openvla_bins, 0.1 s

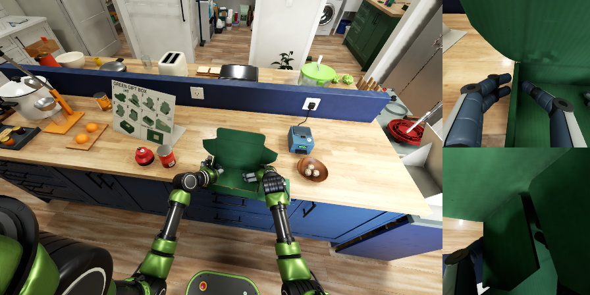R 147 122 914, -48 3 88, -80 40 -45, 60, tips 0 -39 145, 12 40 146, -12 38 147. L -40 86 881, 12 -26 96, 98 19 -7, 17, tips 0 18 145, 12 -16 146, -12 -16 145. Base. Head 8 50. Camera 1711, 0 -64 -77

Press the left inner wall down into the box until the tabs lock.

128 128 128 128 128 128 136 128 128 128 128 128 128 128 128 128 136 124 123 140 130 127 44 128 128 128 128 127 128 128 128 128 128 128 128 128 128
